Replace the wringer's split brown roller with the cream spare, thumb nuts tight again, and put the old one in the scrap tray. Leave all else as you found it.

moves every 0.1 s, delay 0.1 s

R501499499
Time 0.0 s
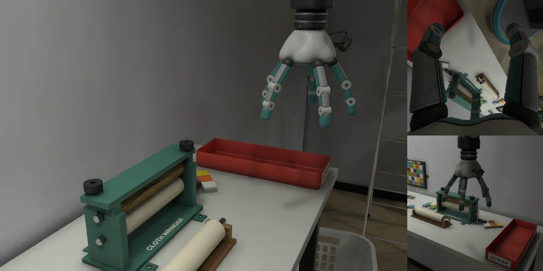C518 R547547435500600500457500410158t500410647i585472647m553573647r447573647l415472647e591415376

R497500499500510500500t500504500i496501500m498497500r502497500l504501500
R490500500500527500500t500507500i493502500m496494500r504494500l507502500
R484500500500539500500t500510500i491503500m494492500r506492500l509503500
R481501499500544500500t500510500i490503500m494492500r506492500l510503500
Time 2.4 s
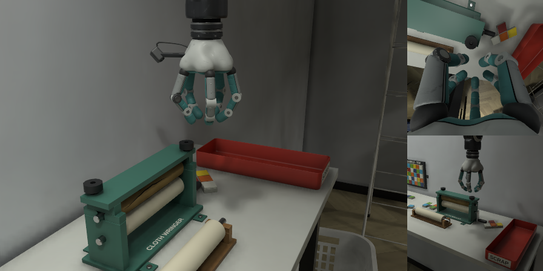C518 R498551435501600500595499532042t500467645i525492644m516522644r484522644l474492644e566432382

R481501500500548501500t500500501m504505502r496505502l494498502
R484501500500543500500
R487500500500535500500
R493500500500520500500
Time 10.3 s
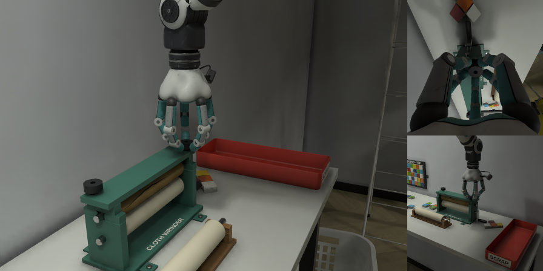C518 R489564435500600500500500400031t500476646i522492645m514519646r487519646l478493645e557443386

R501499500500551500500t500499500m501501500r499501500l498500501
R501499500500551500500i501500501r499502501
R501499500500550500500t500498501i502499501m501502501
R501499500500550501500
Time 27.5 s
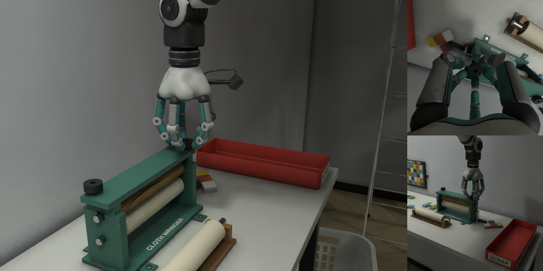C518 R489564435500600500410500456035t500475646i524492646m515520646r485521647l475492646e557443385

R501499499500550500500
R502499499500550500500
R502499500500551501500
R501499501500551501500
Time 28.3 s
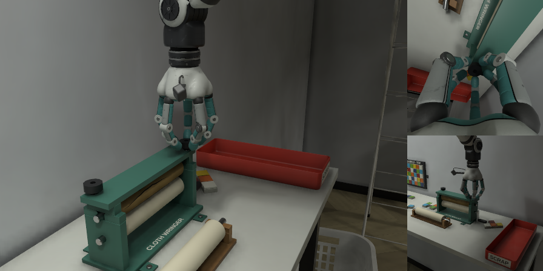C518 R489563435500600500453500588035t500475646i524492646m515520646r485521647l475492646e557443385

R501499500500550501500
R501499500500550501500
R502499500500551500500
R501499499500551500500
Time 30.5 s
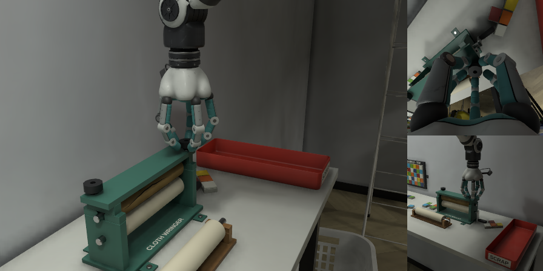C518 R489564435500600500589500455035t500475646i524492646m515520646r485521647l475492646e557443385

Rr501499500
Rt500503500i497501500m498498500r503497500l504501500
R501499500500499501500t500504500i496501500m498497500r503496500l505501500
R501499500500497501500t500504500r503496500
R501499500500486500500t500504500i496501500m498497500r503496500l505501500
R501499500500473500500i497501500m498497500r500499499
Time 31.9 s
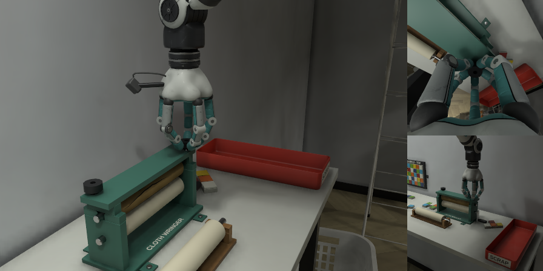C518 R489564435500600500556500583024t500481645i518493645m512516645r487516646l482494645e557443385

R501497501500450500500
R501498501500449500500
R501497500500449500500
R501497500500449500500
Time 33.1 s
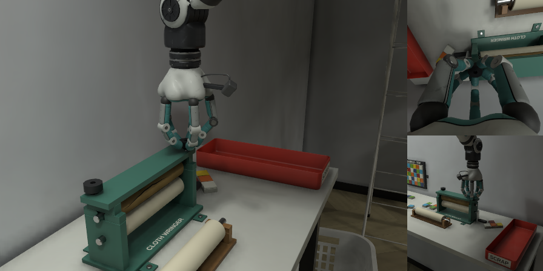C518 R489564435500600500401500486024t500481645i518493645m512516645r488516646l482494645e557442385

R501497500500449500500
R501497500500449500500
R501497500500449500500
R501497500500450500500
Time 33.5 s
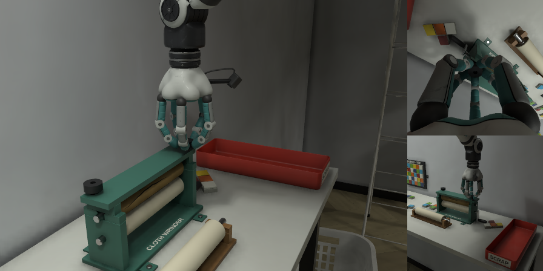C518 R489564435500600500439500421024t500481645i518493645m512516645r488516646l482494645e557443385

R501497500500450500500
R501497500500449501500
R501497500500449501500
R501497500501450500500
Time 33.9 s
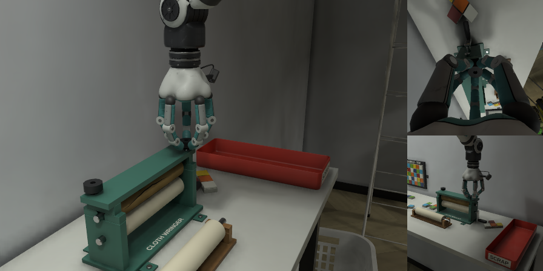C518 R489564435500600500511500401024t500481645i518494645m512516645r488516646l482494645e557443385

R501497500501450500500m489486490l518505489
R501497500500460500500
R501497500500480500500
Rt500510494i486507491m491488492r512486490l515504491
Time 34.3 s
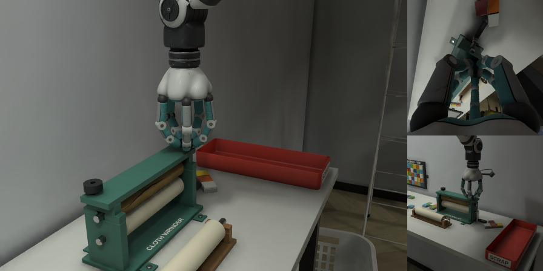C518 R489564435500600500568500427024t500481645i518494645m512516645r488516646l482494645e557443385

Rt500508496i489506494m493491494r510489492l512503494
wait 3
R502496500
hold
Ri488506493m492490494r511488492l513503493
Rt500511494i486507491m491488492r512486490l515504491
R501496500t500512494i484507490m490487491r513484489l517505490
Rt500510495i486506492m491488492r511487491l515504492
Rt500504498i495502497m497495497r505495497l506502497
Rt500499500i501500500m501500500r500501500l499500500
Rt500499500i501500500m500501500
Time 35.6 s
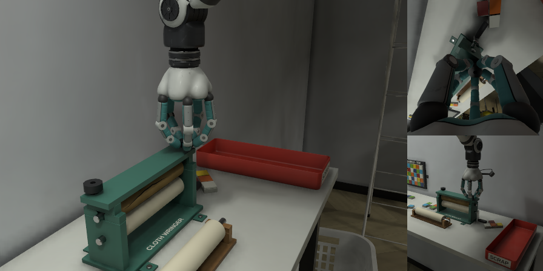C518 R489564435500600500569500428025t500480646i519494646m512516645r487517647l481494646e557442385

R501497500500502500500t500499500i501500500m500501500r500501500l499499500
R502499500500511500500t500499500i501500500r500500499
R502500500500523500500t500497500i502499500m501502500r499501500l498499500
R501500500500536500500t500498500r498501500
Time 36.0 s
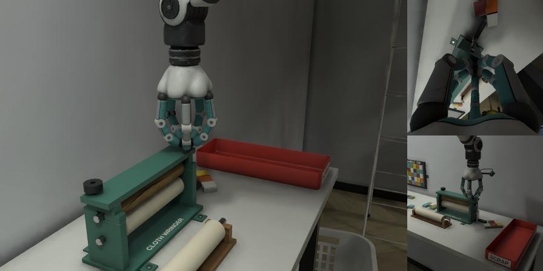C518 R489563435500600500560500420029t500478646i521493646m513518646r486519647l479493646e557442385

R501500499500546500500m501501500r499501500l498499499
R501500499499550500500i502500500r499501500
R501499500500550501500t500499500l498499500
R502499500500551500500m501501501r500501500
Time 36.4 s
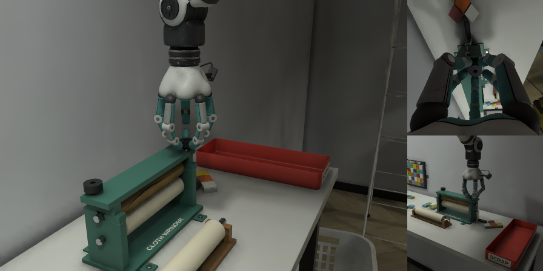C518 R489563435500600500495500400032t500477646i522492646m514519646r485520647l477492646e557442385

R501499499500551500500t500498501i502500501r500501500
R501499500500551500500l499500501
R501499500500551500500m501501500
R501499500500551500500t500499500i501499500
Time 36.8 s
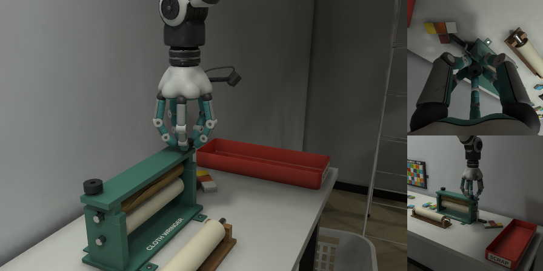C518 R489563435500600500426500432034t500475647i524493647m514520647r485521647l476492646e557442385

R501499500500550500500
R501499500500547500500
R501499500500543501500
R501499500500527501500
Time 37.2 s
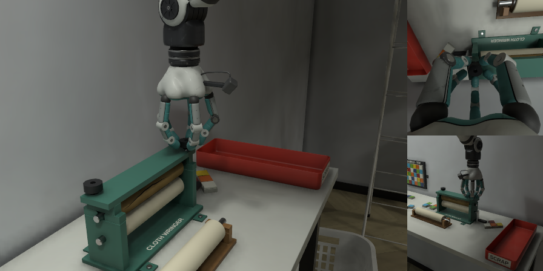C518 R489563435500600500400500499036t500474647i525492647m515521646r485521647l475492647e557442385

R502499500499510500500
hold
hold
hold
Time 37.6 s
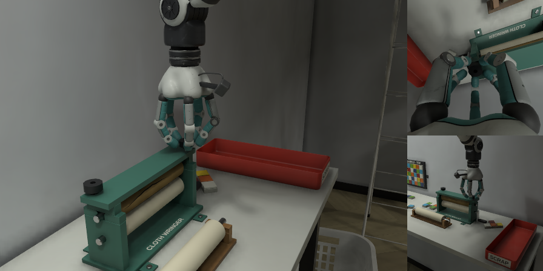C518 R489563435500600500401500516036t500474647i525492647m515521646r485521647l475492647e557443385

hold
hold
R501500499
hold
R501500500
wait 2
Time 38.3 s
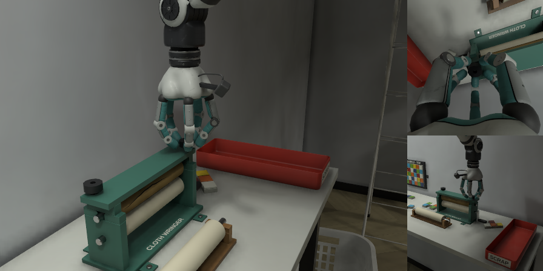C518 R489564435500600500401500516036t500474647i525492647m515521646r485521647l475492647e557443385

Rt500503500i497501500m498498500r502497500l503501500
R501499500501499500500t500505500i495502500m497496500r503496500l505502500
Rt500505500r503496500l505502500
R501499499500497500500t500505500i495502500m497496500r503496500l505502500
R501499500500488500500t500503499i495502498m497496498r503496498l505501498
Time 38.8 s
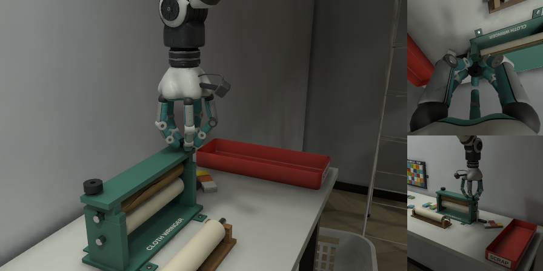C518 R489564435500600500401500514027t500478647i521493647m513518647r487517647l480494647e557443385

R501499500500476500500t500506496i490503494m495492495r507491494l510503494
R501499500500463500500t500509494i486504491m492488492r510488491l514505491
R501499500500454500500m493489493
R501498500500450501500t500510495i486505492m492489492r510488491
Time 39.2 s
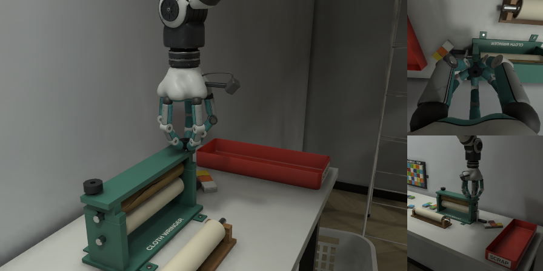C518 R489564435500600500404500471024t500480645i520493646m511516646r488515646l482494646e557443385

R501497500500449500500t500511494i484506491m491487491r511487490l515505491
R501497500500449500500t500512494i482506490m490486490r513485489l517506490
R501497500500449500500l518506489
R502497500500449500500m489485490
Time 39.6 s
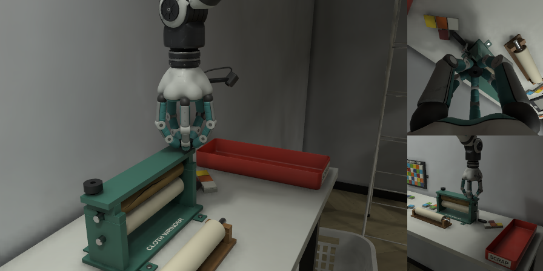C518 R489564435500600500452500412023t500480645i519493645m511516645r488515646l482494645e557443385

R501497500500449500500
R501497500500449500500
R501497500500450501500
R502497500500452501500
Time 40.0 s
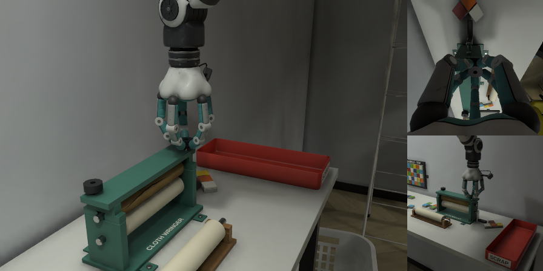C518 R489563435500600500527500404023t500481645i519493646m511516645r488515646l482495645e557443385

R502498500500458500500
R501498500500475500500
hold
R501499500500499500500i482507490l518504490
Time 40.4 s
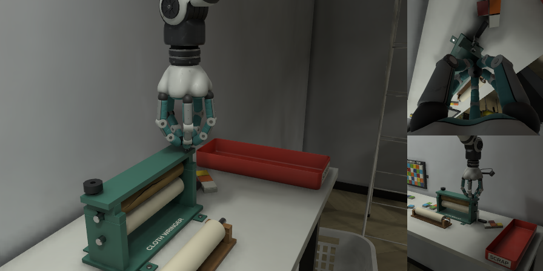C518 R489563435500600500569500428023t500481645i519493646m511516645r488515646l482495645e557442385

hold
R501498500
R502490500
R503481500500502500500
R510477503500512500500
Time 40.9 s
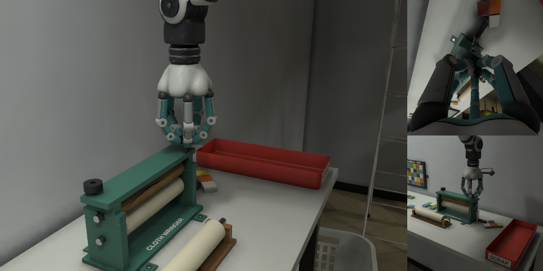C518 R489561435500600500570500428023t500481645i519493646m511516645r488515646l482494645e558441385

R518479507500525500500
R527489511500537500500
R533500514500545500500
R536509515500548500500
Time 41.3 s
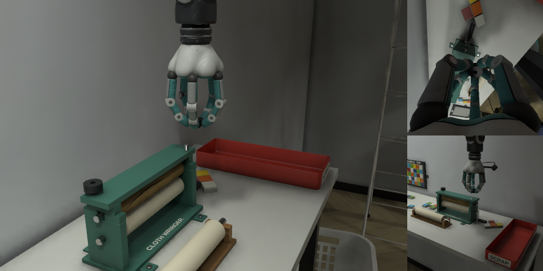C518 R496554438500600500540500409023t500481645i519493646m511516645r488515646l482494645e563435384

R536515514500549500500i482508489r514485488
R535525513500549500500
R532533513500546500500
R527542511500538500500
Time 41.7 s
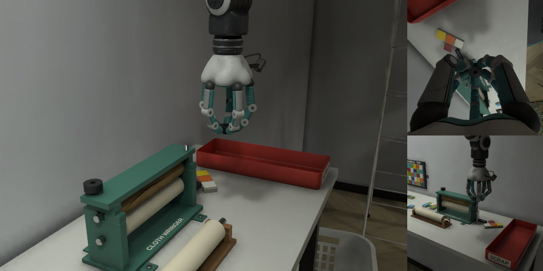C518 R511561444499600500468500405023t500481645i519493646m511516645r488515646l482494645e568434389

R521547508500529500500
R515550505500520499500
R509549503500512500500
R505542502501506500500
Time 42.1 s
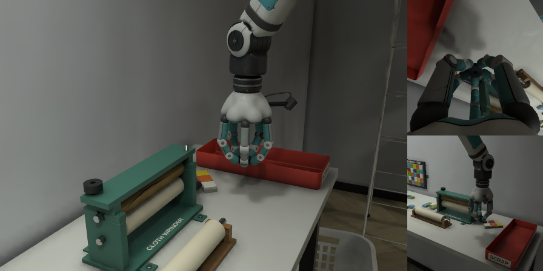C518 R521581448500600500429500430023t500481645i519493646m511516645r488515646l482494645e567444397

R503532500501502500500
R501521499
R500513499
R500506499
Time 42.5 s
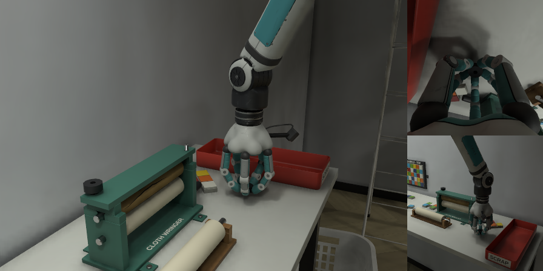C518 R522597449500600500425500434023t500481645i519493646m511516645r488515646l482494645e563454402

hold
R501499500
hold
Rt500509495i486507492m491489493r511489492l513503493
R501499499500501500500t500503499i495502498m497496498r504496498l505501498
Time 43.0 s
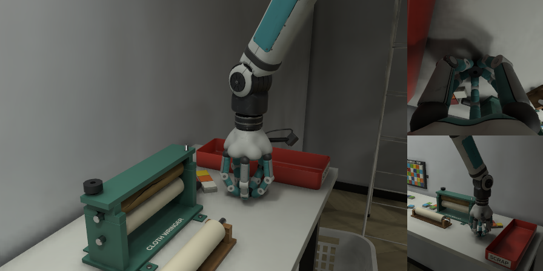C518 R522599449500600500425500434023t500481645i519493646m511516645r488515646l482494645e563455402

Rt500499500i500499500m501500500r500501500l499500500
Ri501500500
Rt500499500m500501500r500500499
Ri501500499m500501499r500500499l500500499
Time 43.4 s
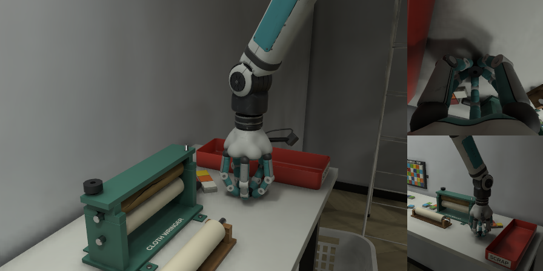C518 R522598449500600500424500434026t500479646i521492646m513517646r487517646l480494646e563455402

R501499500500501500500t500497500i503499500m501502500r498502500l498499500
Rt500492500i507498500m504506500r495507500l492497500
R500497500m505506500r495507500
R500488499m504505501r497505501l494498501
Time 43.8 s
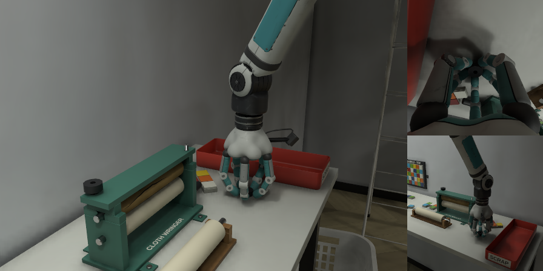C518 R522598449500600500424500435032t500475646i524492646m514519646r485519646l478493646e563455402

R501475499t500498501
R501460500
R501450500
R501444499500501500500
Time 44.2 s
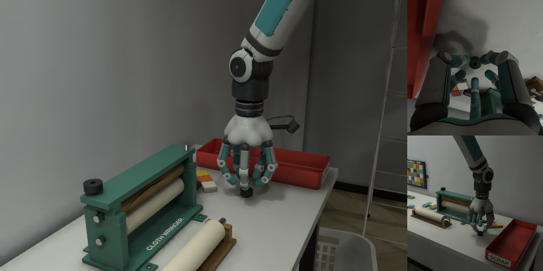C518 R522588449500600500424500435044t500470647i528491646m518524647r482524647l472491647e565448399

R498443497500504500500
R491447491499516500500
R484454484499529500500
R478469479499537500500
